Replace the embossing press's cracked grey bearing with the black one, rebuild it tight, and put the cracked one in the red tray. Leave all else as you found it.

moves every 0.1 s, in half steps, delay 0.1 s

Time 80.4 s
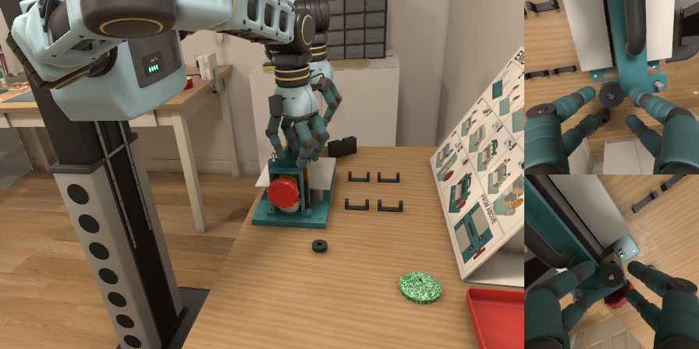C526 R507575421500600499547499412035t519475631i519525631m481525631r481475631e463495364 L523575467499600500420500559034t519525631i519474631m481475631r481525631e511519543

R477498512500634500500t499505500i500495500m500496500r500505500 L509498484499634497500t500495500i500506500m500504500r500496500
R480500508500594500500 L506498489501592498500
Rt500505500i500495500m500496500 Lt500495500i500506500m500504500r500496500
Rt500501500i500498500m500499500r500501500 L501500498500520500500t500499500i500501500m500501500r500499500
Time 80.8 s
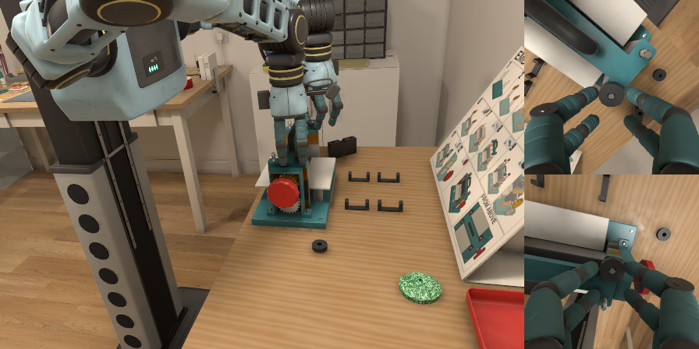C526 R505575423500600500489500401026t518479631i519521631m481521631r481479631e463493365 L524575465500600500467500594025t519521631i519479631m481479631r481521631e511519541

Rt500508498i500488496m500488497r500511497 L498500499t500493498i500512496m500510497r500490497
Rt500515494i500476490m500477491r500523491 Lt500485494i500524490m500522491r500478491
Rt500520491i500469485m500471486r500529486 Lt500480491i500531484m500529486r500471486
Rt500516493i500474488m500482491r500518491 Lt500483493i500527487m500520491r500481491
